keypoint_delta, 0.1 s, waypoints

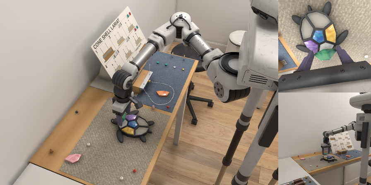R -64 976 836, 0 100 0, -42 0 -91, 68. Base. Camera 1040, 0 70 71, 100 0 0

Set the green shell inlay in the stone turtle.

R515500507483500497522500504 B500500500
